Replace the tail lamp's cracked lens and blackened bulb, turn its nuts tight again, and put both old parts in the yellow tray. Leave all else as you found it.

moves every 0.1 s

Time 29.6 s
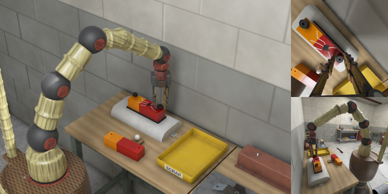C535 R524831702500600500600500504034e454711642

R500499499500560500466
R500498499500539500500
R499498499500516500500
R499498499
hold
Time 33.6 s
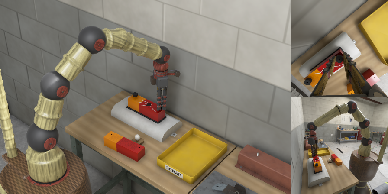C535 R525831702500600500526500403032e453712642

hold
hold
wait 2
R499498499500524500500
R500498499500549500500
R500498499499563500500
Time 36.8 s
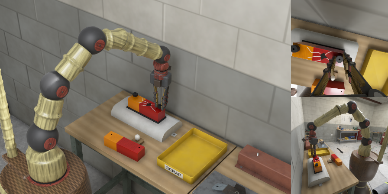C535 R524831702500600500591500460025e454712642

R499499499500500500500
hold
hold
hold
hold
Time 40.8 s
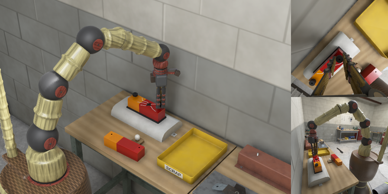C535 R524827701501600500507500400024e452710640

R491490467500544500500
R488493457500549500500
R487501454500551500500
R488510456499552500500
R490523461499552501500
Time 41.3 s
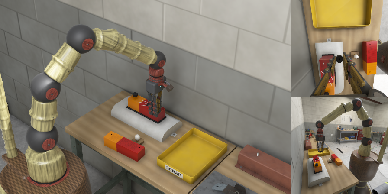C535 R519827681501600500430501429024e445704629

R491532466499552501500
R491540470499551500500
R492541473499548499500
R493540477500541499500
R494538482500532500500
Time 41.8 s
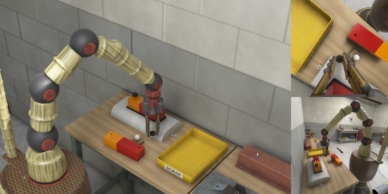C535 R515847666500600500400500507024e449707626

R496532489500519500500
R498524495500509500500
R499514498
R499507499500501499518
hold
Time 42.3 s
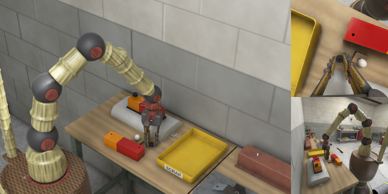C535 R514859663500600500403500525024e454712628

R499499499500500500500
hold
hold
hold
hold
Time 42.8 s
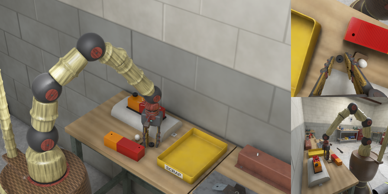C535 R514859663500600500403500525038e454712628

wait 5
R499499500
hold
hold
R499498500
hold
R499497500500501500503
R499492499500505500503
R499484500500510500503
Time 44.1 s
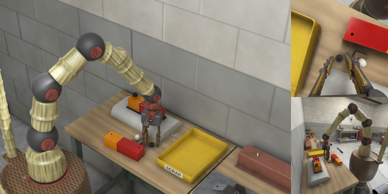C535 R514858664500600499404500528042e453711628

R498471505500519500503
R497459511500527500500
R494448519500533500500
R491445526500537500500
R489447534500539500500
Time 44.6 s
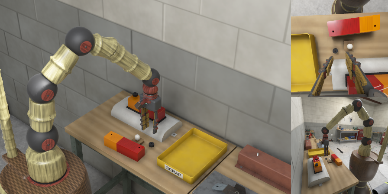C535 R512838671500600500428500569045e443703625

R487454541500539500500
R484466549500539501500
R482478555500539501500
R480488560500539501500
R479493563500539500500
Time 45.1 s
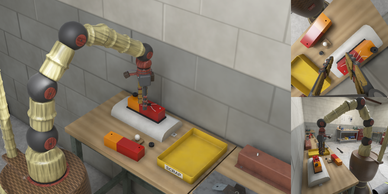C535 R503822696500600499489501599045e438702633

R479495563500539500500
R479496561501537500500
R482498552501532500500
R486500541502525500500
R492502525501516500500
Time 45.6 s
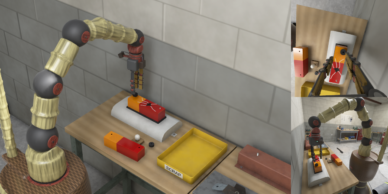C535 R494821723500600499543501590045e438708648

R496502512501509500500
hold
hold
hold
R500499499
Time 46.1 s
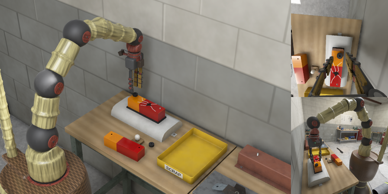C535 R492822728500600500553500585045e438709650

hold
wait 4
R500498498
hold
R501498498
Re503499504
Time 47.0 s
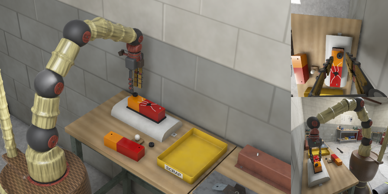C535 R493822729500600500553500585045e438709650

R500498498
hold
R499501498
R500505498
R500511498
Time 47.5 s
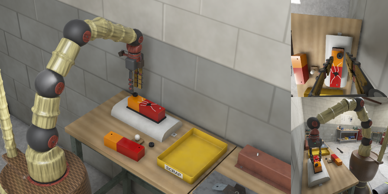C535 R493823728500600500553500585045e439709650

R500517499
R500518499
R500515498
R500508498
hold
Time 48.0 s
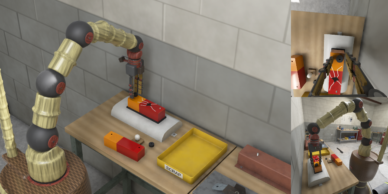C535 R493831728500600500553501585045e440711652

R500499499
R500498499501500500460
R500498499501500500460
R500498498500500500460
hold
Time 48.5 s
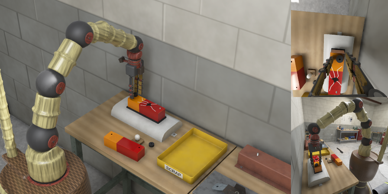C535 R493832728500600500553500585044e440711652

hold
R500498499500500500460
R500498499500500500465
hold
hold
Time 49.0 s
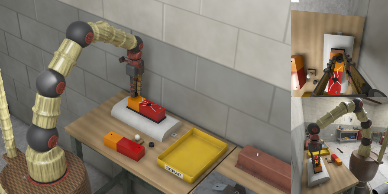C535 R493832728500600500553500585024e440712653

hold
hold
hold
hold
hold
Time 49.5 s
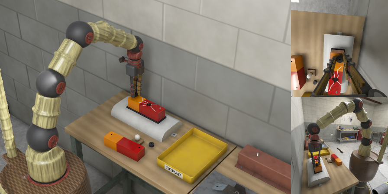C535 R493832728500600500553500585024e440712653

R499498500501477500500
R498498502501453500500
R497498503501440501500
R496498503500439501500
R496498503500439501500
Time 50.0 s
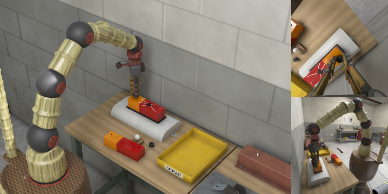C535 R493832728500600500474500596024e440712653

R495498503500439501500
R494498503500440501500
R494498502500440501500
R493498501500439501500
R492498499500439502500
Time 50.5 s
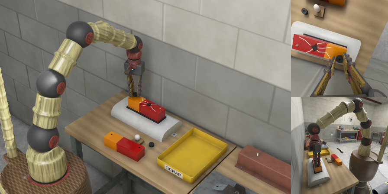C535 R493832729501600500403501524024e440711653

R492498497500440502500
R492498496500440502500
R493498494499439502500
R494498493499439502500
R495498491499440501500
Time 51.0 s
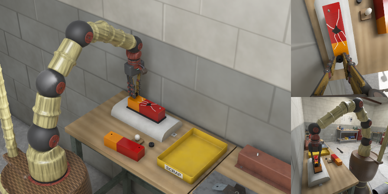C535 R493832729501600501424502435024e439710651

R496498491499440501500
R498498490498440501500
R499498490498440501500
R501498490498440501500
R502498490498443501510
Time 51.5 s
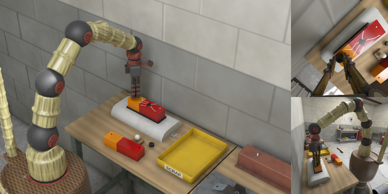C535 R493831729501600502529502404024e439710651

R503498490498463500500
R503498491498485500500
R503498491498497500500
hold
R502498492
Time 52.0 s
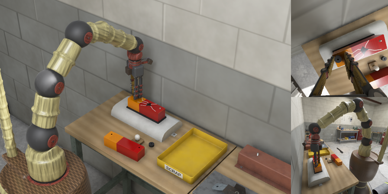C535 R493831727500600502549501413037e440711650

hold
hold
hold
R499498494499525500500
R497498493499550500500
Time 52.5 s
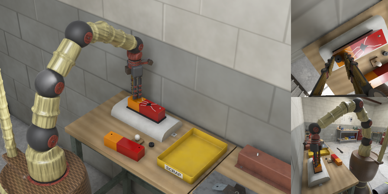C535 R493831727500600502530501405035e440711651

R496498493498563500500
R496498494498564500500
R496498494498564500500
R495498494498564500500
R494498495498565501500
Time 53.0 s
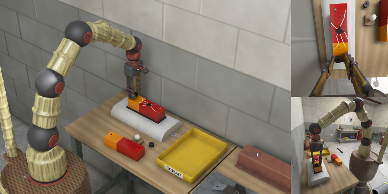C535 R492831727501600501427501431035e439710650

R493498497499565501500
R494498499499564501500
R495498500499564501500
R497498501499564501500
R498498501499564501500
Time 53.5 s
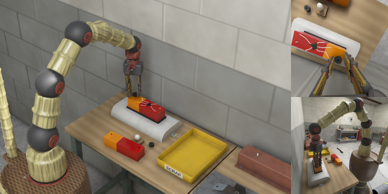C535 R491831728501600500407501536034e439711651

R500498502500564501500
R502499502500565501500
R503499502500565500500
R504499500500564500500
R504498499500564500500
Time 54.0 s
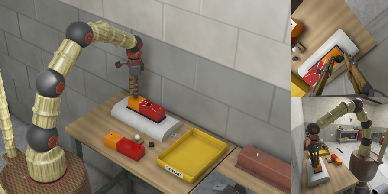C535 R493831729500600499493501600034e440712653

R504498497501564500500
R504498496501563500500
R503498495500563500500
R502498495500564500500
R502499495500564499500
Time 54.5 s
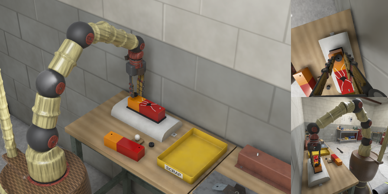C535 R494831728500600500587500549034e441712652

R501499495500563499500
R500498495500559500466
R501498497500539500500
hold
Re502498504
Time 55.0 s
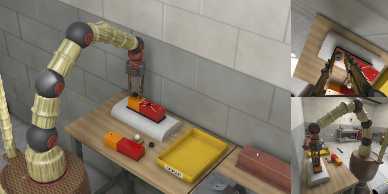C535 R493831727499600500599501484033e441712651

hold
hold
hold
hold
hold
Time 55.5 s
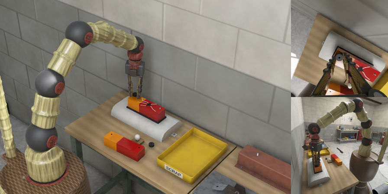C535 R493831727498600500599502484026e441711652

hold
hold
hold
R506498499501475498500
R506498500501450498500
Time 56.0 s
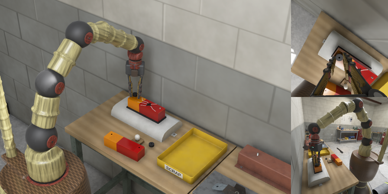C535 R493831727498600500600502495025e441711652

R505497501501437499500
R503497502501436499500
R501497502501436499500
R499497502501435499500
R497497502501435500500
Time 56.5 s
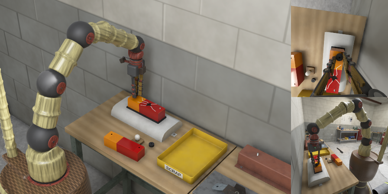C535 R494831728500600499549501587025e441712653

R495497501501436501500
R493497500501436501500
R492497499501435502500
R491497497500435502500
R491497495499435502500
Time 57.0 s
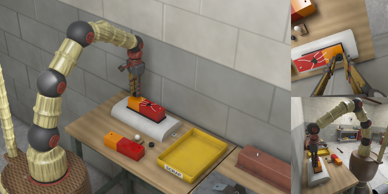C535 R494831730502600501434501575025e440711652

R490498494499436502500
R493497494499436502500
R493497493499436502500
R493497492498435502500
R493497491498436502500
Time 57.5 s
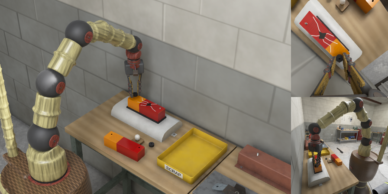C535 R493831729502600502401502483023e439710651

R494497490497436501500
R495497489497436501500
R496497489497436501500
R497497489497436501500
R499497489498436500500
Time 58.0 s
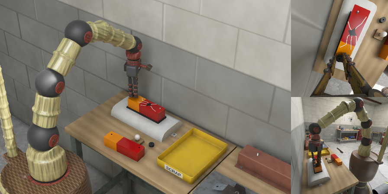C535 R492831729501600502483502401024e439710650

R500497489498436500500
R501497489498440500510
R501497490498460500500
hold
hold
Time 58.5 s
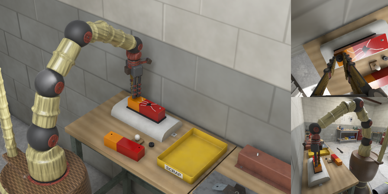C535 R492831728500600502550502413027e439710650

hold
hold
hold
hold
R500500497498525500500
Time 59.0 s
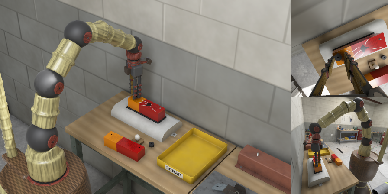C535 R492831727500600501547501412034e439710650

R499500497498550500500
R499500497499563499500
R500500497499564499500
R500500497499564500500
R500500497499564500500
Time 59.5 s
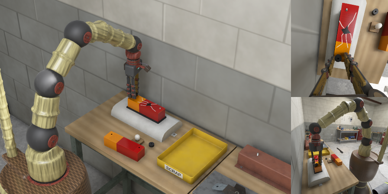C535 R492831728500600501445501417034e439710651

R499500498499565500500
R499499499499565500500
R499499500499564501500
R500499500499564501500
R501499500499564500500
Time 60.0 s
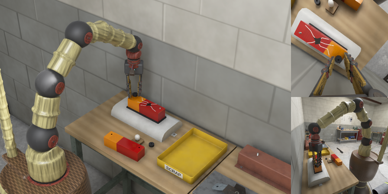C535 R492831728500600500400500504034e440711652

R501499500499564500500
R502499500500564500500
R502499500500563500500
R503499499500563500500
R503498498500564500500
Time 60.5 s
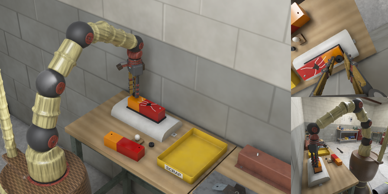C535 R493831729499600500471500596034e440712653

R502498497500564499500
R502498497500563499500
R501498497500563499500
R501498497500564500500
R500498496500564500500
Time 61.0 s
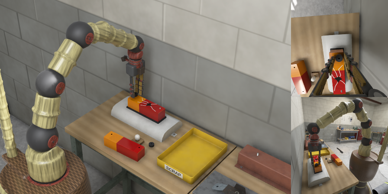C535 R494831728500600500574500568034e441712652

R500499496500563500500
R500499496500563499500
R499498496500560499466
R499498497500539500500
Re503499504
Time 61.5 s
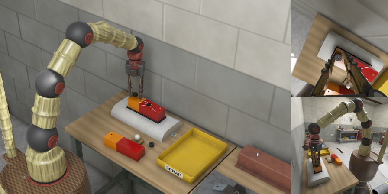C535 R493831727500600500599500484033e440711651

hold
R501498499500500499500
hold
hold
hold
